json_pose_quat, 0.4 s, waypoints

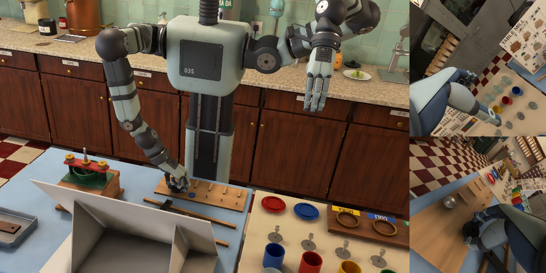R 349 -3 29, -1 0 -100, 1 100 0, 30, tips 12 18 104, 20 61 105, 5 61 105, -8 34 52. L 438 344 445, 0 0 -100, -100 0 0, 81, tips 13 10 103, 18 -89 104, 3 -89 105, -11 -90 102. Base. Camera 1241 282 776, -84 -19 -51, -25 97 6
{"right": {"position": [0.349, -0.003, 0.029], "rotation": [0.004, -0.003, -1.000, 0.002], "gripper": 0.030, "thumb": [0.012, 0.018, 0.104], "index": [0.020, 0.061, 0.105], "middle": [0.005, 0.061, 0.105], "ring": [-0.008, 0.034, 0.052]}, "left": {"position": [0.438, 0.344, 0.445], "rotation": [0.001, 0.707, -0.707, 0.000], "gripper": 0.081, "thumb": [0.013, 0.010, 0.103], "index": [0.018, -0.089, 0.104], "middle": [0.003, -0.089, 0.105], "ring": [-0.011, -0.090, 0.102]}, "base": [0.000, 0.000, 0.000]}

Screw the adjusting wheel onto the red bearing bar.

{"right": {"position": [0.364, -0.033, 0.090], "rotation": [0.003, 0.100, -0.995, 0.000], "gripper": 0.016, "thumb": [0.014, 0.032, 0.101], "index": [0.019, 0.052, 0.103], "middle": [0.005, 0.053, 0.103], "ring": [-0.008, 0.034, 0.050]}, "left": {"rotation": [0.000, 0.707, -0.707, 0.000]}, "base": [-0.001, -0.001, 0.000]}
